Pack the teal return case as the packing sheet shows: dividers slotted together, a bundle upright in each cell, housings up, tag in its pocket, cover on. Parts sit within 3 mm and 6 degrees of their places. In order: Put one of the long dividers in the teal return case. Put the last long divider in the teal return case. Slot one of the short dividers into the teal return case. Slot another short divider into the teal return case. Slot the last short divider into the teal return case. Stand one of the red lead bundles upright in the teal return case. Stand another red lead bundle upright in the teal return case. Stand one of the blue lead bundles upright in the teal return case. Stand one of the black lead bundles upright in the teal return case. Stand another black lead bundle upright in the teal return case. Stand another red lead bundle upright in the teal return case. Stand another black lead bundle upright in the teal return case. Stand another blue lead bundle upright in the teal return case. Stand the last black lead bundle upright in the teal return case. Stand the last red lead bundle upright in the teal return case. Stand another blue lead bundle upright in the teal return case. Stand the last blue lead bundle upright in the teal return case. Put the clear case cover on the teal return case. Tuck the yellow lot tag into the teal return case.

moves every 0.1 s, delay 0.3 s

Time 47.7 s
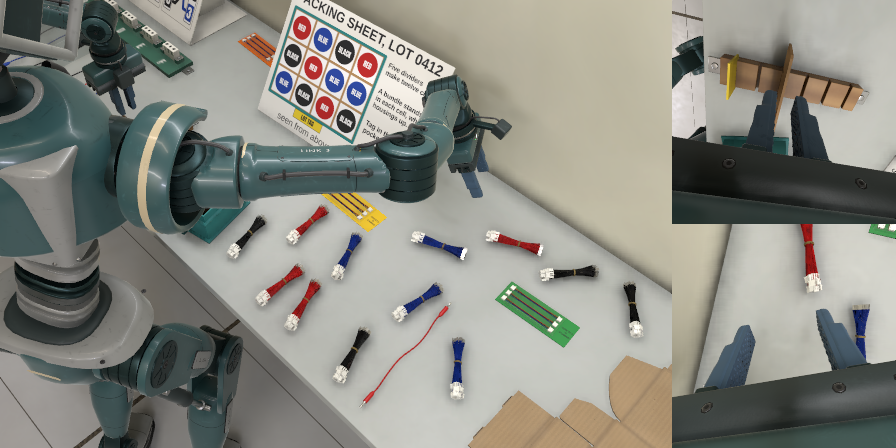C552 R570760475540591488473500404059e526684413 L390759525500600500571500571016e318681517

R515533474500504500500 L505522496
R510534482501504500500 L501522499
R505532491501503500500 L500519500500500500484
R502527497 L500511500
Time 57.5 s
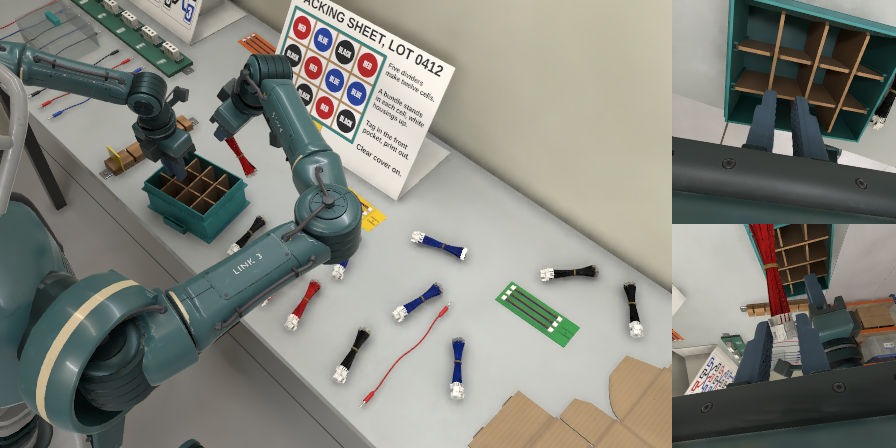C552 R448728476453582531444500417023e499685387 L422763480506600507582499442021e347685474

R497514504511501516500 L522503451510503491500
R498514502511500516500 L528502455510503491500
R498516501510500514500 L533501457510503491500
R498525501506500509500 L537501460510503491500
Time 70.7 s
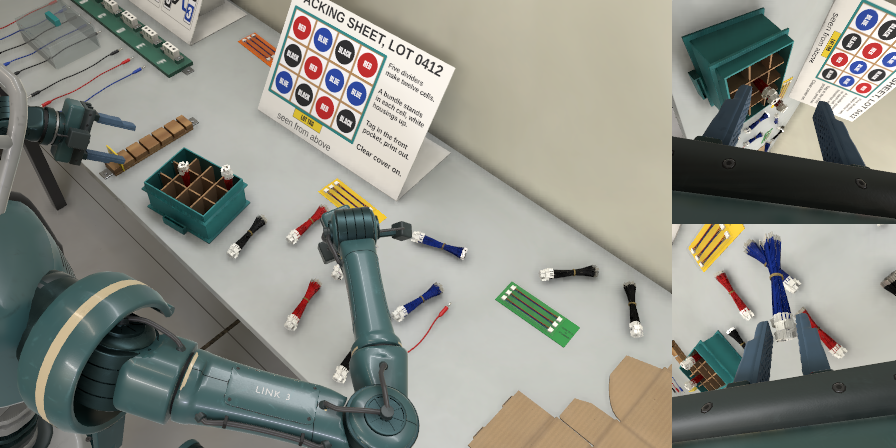C552 R501751426492589544536544418023e513701326 L399749490577557529542421545060e287705450

R469489530493516509500e494502547 L500500500534525512500
R469489530493516508500 L500500500534525513500
R470489530493515508500 L500500500534525513500
R470489530493515508500 L500501500534526512500
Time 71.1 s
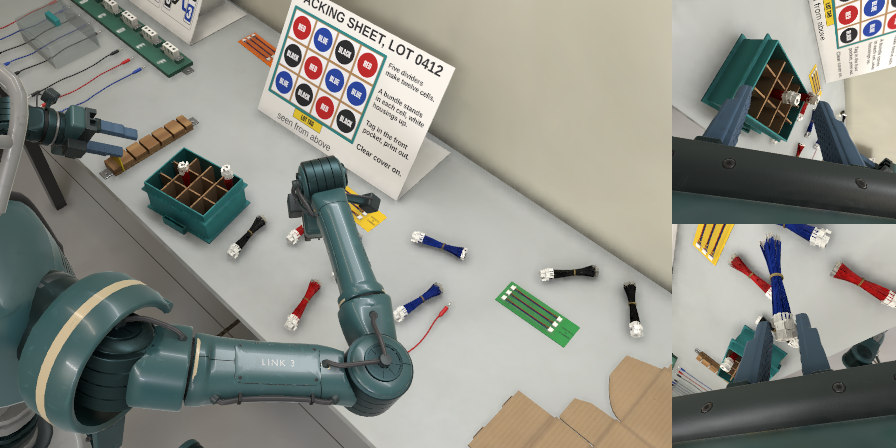C552 R487745439488593536510537408023e512706347 L400749490577557529563425482060e287703451

R469489530493516507500 L500501500534526512500
R469489530492516506500 L500500500535525512500
R469489530492516506500 L499500500527519509500
R469489531492516506500 L500500500513509505500
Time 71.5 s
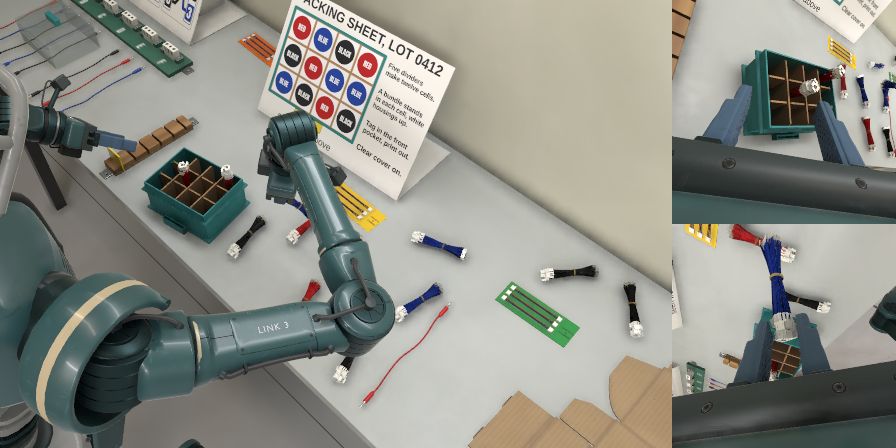C552 R475741451484594529487527405023e507706367 L400749490576558529559456433060e287700452

R470489530492516506500 L500500500
R471489528492515505500
R479492520495511503500
R491497509498505501500
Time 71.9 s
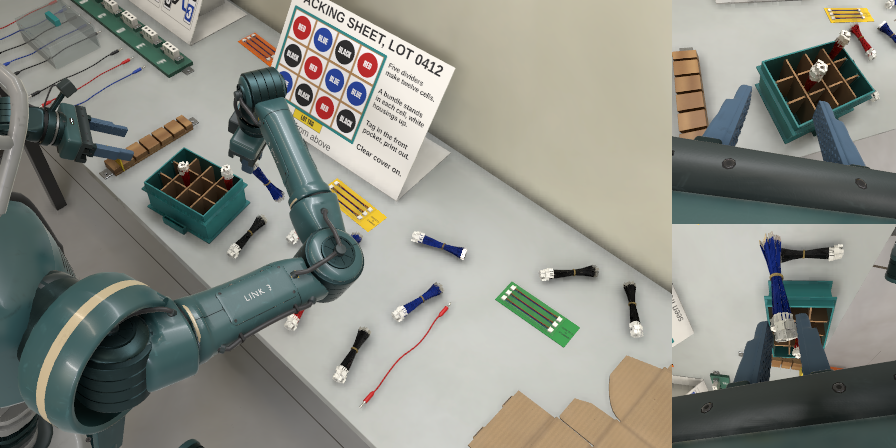C552 R459736466481596520459510410023e496703387 L399749490576557529536500407060e288699452

hold
hold
hold
hold
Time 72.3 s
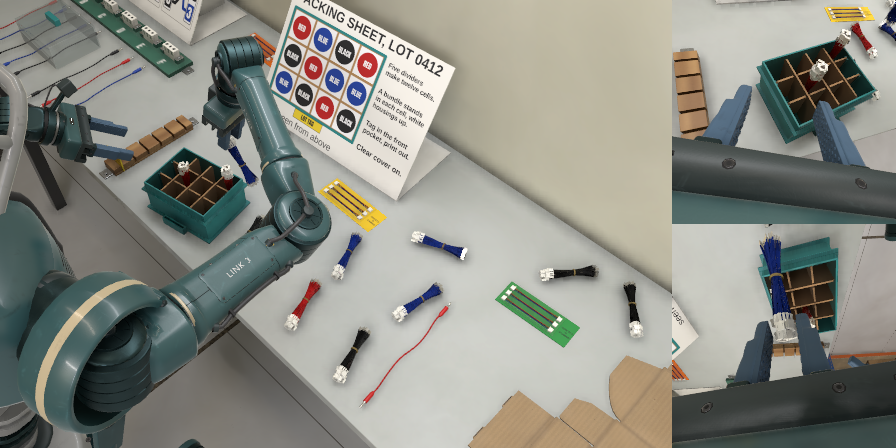C552 R450732474479597514444500417023e487699397 L399749490576557529536500407060e288699452

hold
R500500501
hold
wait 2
R489496509504500506500
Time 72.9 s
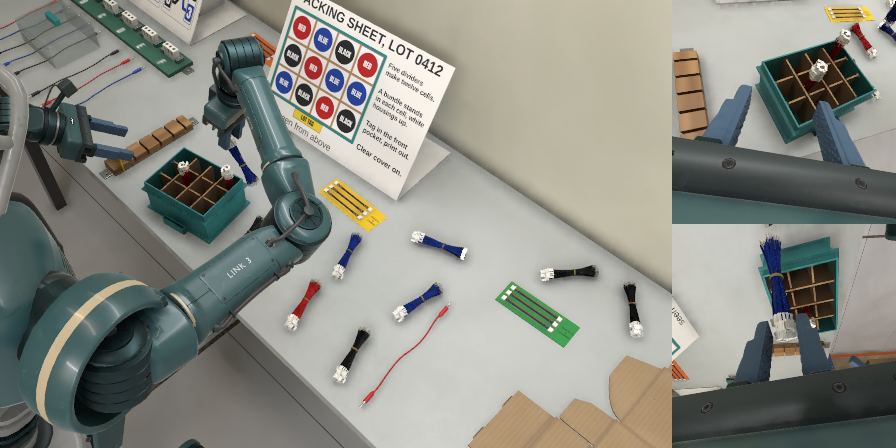C552 R450733474479597515444500417023e487699397 L399749490576557529536500407060e288699452

R478492519509500513500
R473491523510500515500
R473491523510501515500
R473493522511501516500
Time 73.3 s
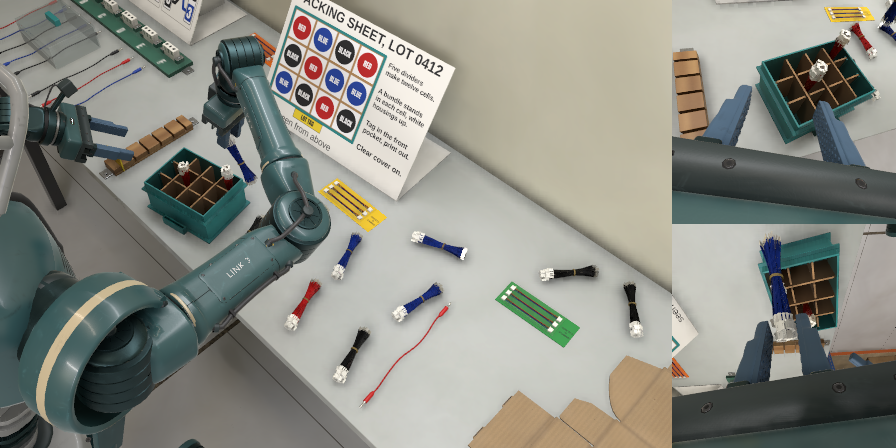C552 R448732476475595517444500417023e486699398 L400749490576557529536500407060e288699452

R474496522511500516500
R478504519510500514500
R483513514508500511500
R491523507505500506500
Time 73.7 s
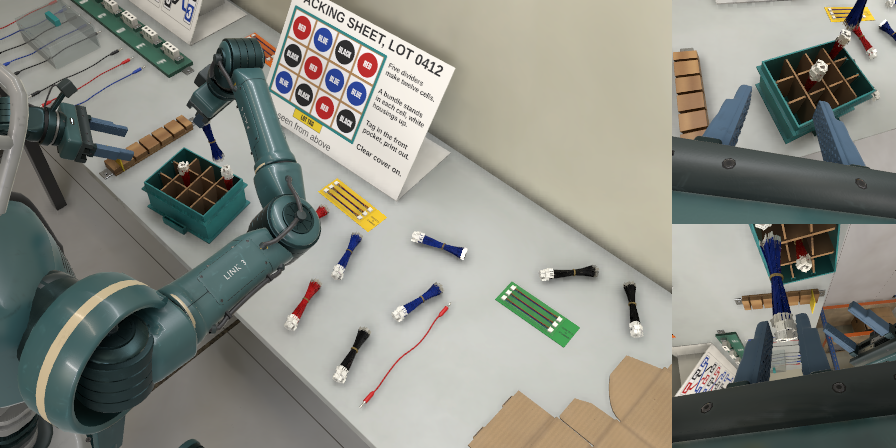C552 R436728486454583531444500417023e482704399 L399749490576557529536500407060e288699452

R498531502502500502500
R501535500
R501535499
R500535499
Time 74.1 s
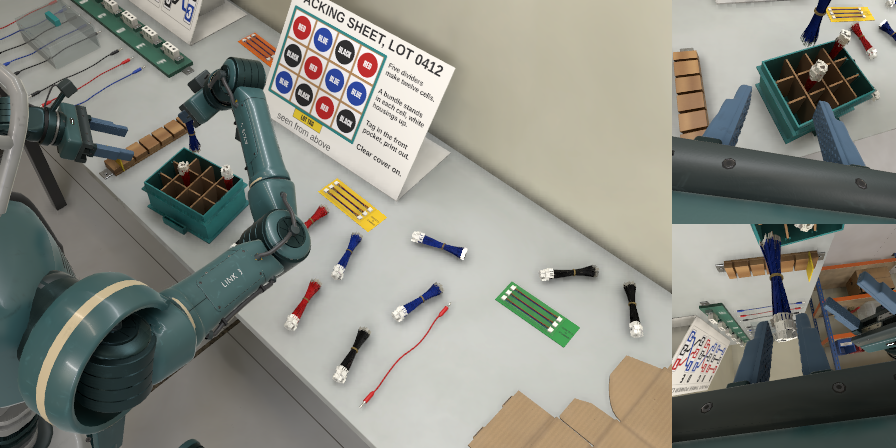C552 R429733492441571539444500417023e479712399 L399749490576557529536500407060e288699452

R500535500
R500534500
R500531499
R500518499
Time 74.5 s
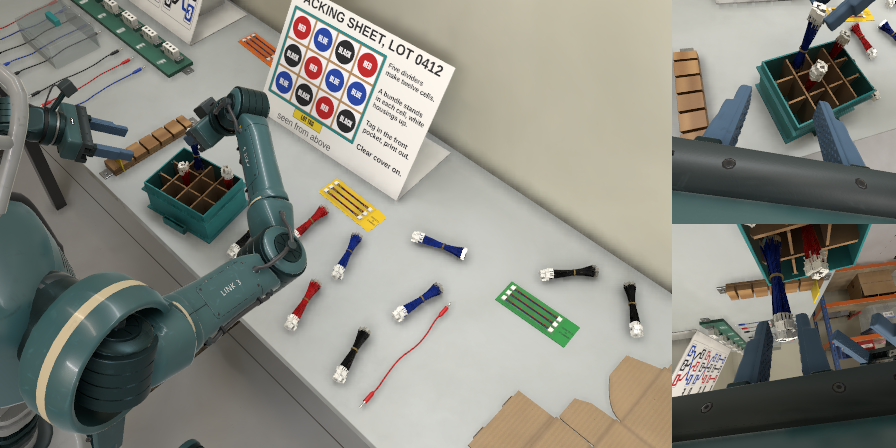C552 R429749492441570540444500417023e477719396 L399749490576557529536500407060e288699452

R500506500
hold
hold
R501501500500500500510
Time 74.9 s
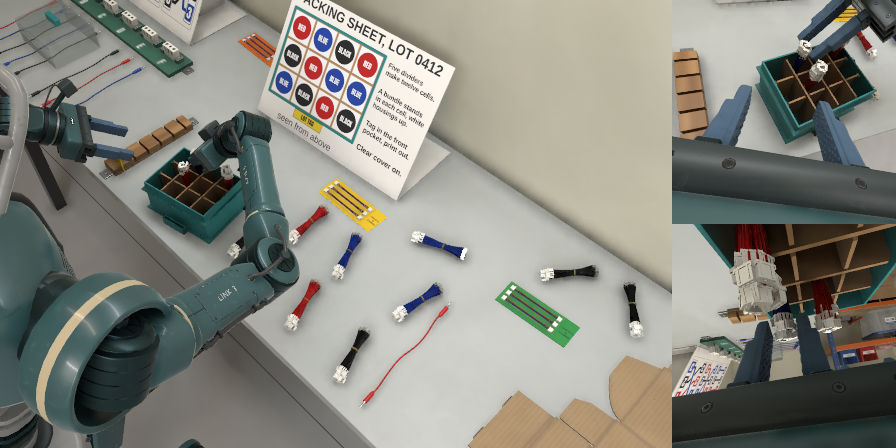C552 R429761492441570540444500417023e474723395 L399749490576557529536500407060e288699452

R501501500500500500505
R500498500
R500488500
R502478500 L503500499
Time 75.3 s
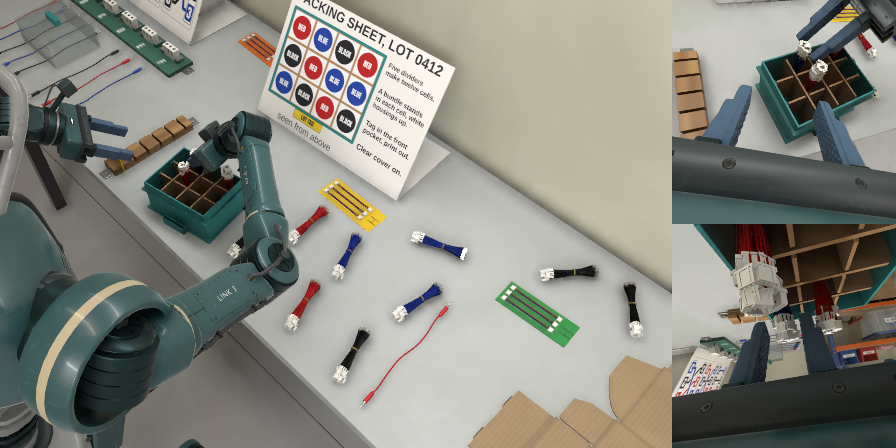C552 R429761492441570540444500417031e474723395 L399749490576557529536500407060e288699452

R508477497502499498500 L518500495
R517483492505497495531 L535500490
R533492486508496492500 L546499488
R545498480511494489500 L550499487
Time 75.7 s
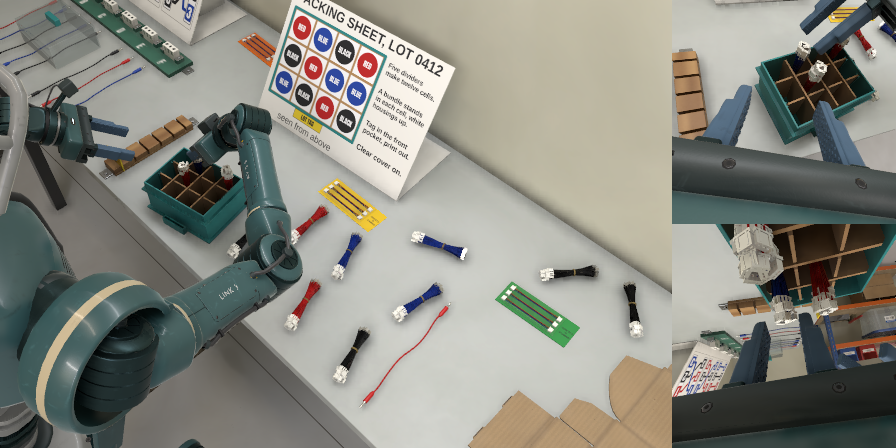C552 R430755492441570540444500417028e476722396 L401749489576558530536500407060e288699453

R550502477512493487500 L552499487
R550504477511493487500 L552500486500500499500
R550505478511493487500 L551500486
R550506478510493486500 L551499487
